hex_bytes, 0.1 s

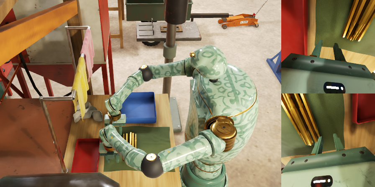R -134 1185 1004, 2 100 -6, -100 2 -1, 34. L -140 1183 825, 1 100 5, 100 -1 1, 37. Base. Camera 1235, 0 66 75, 100 0 0

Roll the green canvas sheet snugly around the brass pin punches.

7C788382A7F77C67FEB0589A78F82D7FF7DC7FEA98800800800
